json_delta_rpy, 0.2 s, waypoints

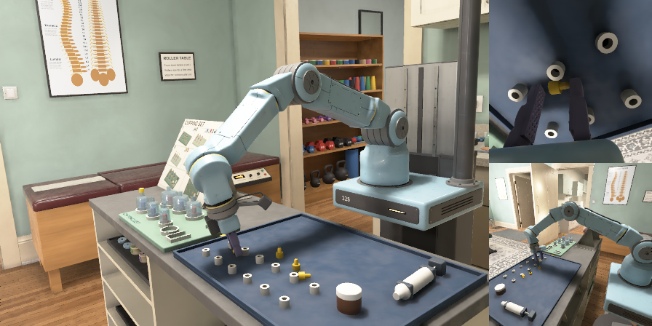R 674 71 29, -25 8 -97, 33 94 0, 31. Base. Camera 1108 762 373, -55 -81 -18, -82 57 -6

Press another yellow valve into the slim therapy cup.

{"arm": {"position": {"x": -2.2, "y": -0.3, "z": -4.0}}, "base": {"forward": 0.1, "left": -0.2, "turn_left": 0.0}}
